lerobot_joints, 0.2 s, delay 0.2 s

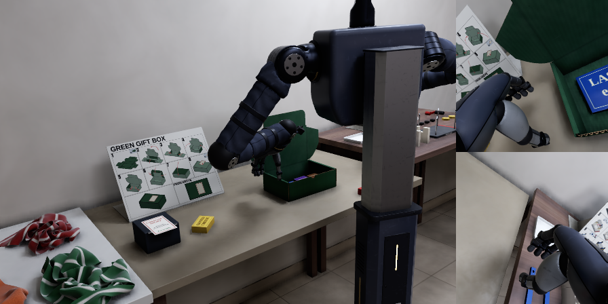R joints 54 69 -75 98 57 -39 28, 548 -363 183, 0 0 -100, 98 20 0, 40, tips 15 19 124, 21 74 125, 4 74 125, -12 75 121, -27 77 110. L joints -2 43 -48 132 -12 -94 87, 336 214 114, 0 0 -100, -86 -51 0, 81, tips 15 2 124, 21 -94 126, 4 -94 126, -12 -95 122, -27 -93 108. Torso joints 830. Base. Camera -1103 656 658, 94 -19 -28, -21 -97 -7
{"right_j1.pos": 53.7, "right_j2.pos": 69.1, "right_j3.pos": -75.0, "right_j4.pos": 98.0, "right_j5.pos": 57.0, "right_j6.pos": -38.5, "right_j7.pos": 28.2, "right_grip.pos": 42, "right_thumb_x.pos": 15.3, "right_thumb_y.pos": 18.8, "right_thumb_z.pos": 124.0, "right_index_x.pos": 21.3, "right_index_y.pos": 74.1, "right_index_z.pos": 125.3, "right_middle_x.pos": 3.8, "right_middle_y.pos": 74.4, "right_middle_z.pos": 125.1, "right_ring_x.pos": -12.5, "right_ring_y.pos": 74.8, "right_ring_z.pos": 121.5, "right_little_x.pos": -27.4, "right_little_y.pos": 77.2, "right_little_z.pos": 109.5, "left_j1.pos": -2.2, "left_j2.pos": 42.7, "left_j3.pos": -47.8, "left_j4.pos": 131.9, "left_j5.pos": -11.8, "left_j6.pos": -94.2, "left_j7.pos": 86.7, "left_grip.pos": 84, "left_thumb_x.pos": 14.6, "left_thumb_y.pos": 1.5, "left_thumb_z.pos": 124.4, "left_index_x.pos": 21.0, "left_index_y.pos": -94.5, "left_index_z.pos": 125.8, "left_middle_x.pos": 3.5, "left_middle_y.pos": -94.3, "left_middle_z.pos": 125.9, "left_ring_x.pos": -12.5, "left_ring_y.pos": -94.9, "left_ring_z.pos": 121.9, "left_little_x.pos": -26.6, "left_little_y.pos": -92.5, "left_little_z.pos": 107.9, "t1.pos": 829.6, "forward.pos": 0.0, "left.pos": 0.0, "turn_left.pos": 0.0}

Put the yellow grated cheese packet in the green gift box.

{"right_j1.pos": 53.7, "right_j2.pos": 69.1, "right_j3.pos": -75.0, "right_j4.pos": 97.9, "right_j5.pos": 57.0, "right_j6.pos": -38.5, "right_j7.pos": 28.1, "right_grip.pos": 42, "right_thumb_x.pos": 15.4, "right_thumb_y.pos": 18.9, "right_thumb_z.pos": 124.0, "right_index_x.pos": 21.3, "right_index_y.pos": 74.1, "right_index_z.pos": 125.3, "right_middle_x.pos": 3.8, "right_middle_y.pos": 74.1, "right_middle_z.pos": 125.1, "right_ring_x.pos": -12.4, "right_ring_y.pos": 74.4, "right_ring_z.pos": 121.4, "right_little_x.pos": -27.4, "right_little_y.pos": 76.8, "right_little_z.pos": 109.5, "left_j1.pos": -19.6, "left_j2.pos": 63.2, "left_j3.pos": -35.6, "left_j4.pos": 136.3, "left_j5.pos": -6.3, "left_j6.pos": -85.8, "left_j7.pos": 105.4, "left_grip.pos": 84, "left_thumb_x.pos": 14.7, "left_thumb_y.pos": 1.5, "left_thumb_z.pos": 124.4, "left_index_x.pos": 20.9, "left_index_y.pos": -94.1, "left_index_z.pos": 125.8, "left_middle_x.pos": 3.6, "left_middle_y.pos": -94.0, "left_middle_z.pos": 125.9, "left_ring_x.pos": -12.4, "left_ring_y.pos": -94.5, "left_ring_z.pos": 121.9, "left_little_x.pos": -27.4, "left_little_y.pos": -95.9, "left_little_z.pos": 106.2, "t1.pos": 829.8, "forward.pos": 0.0, "left.pos": 0.1, "turn_left.pos": 0.0}
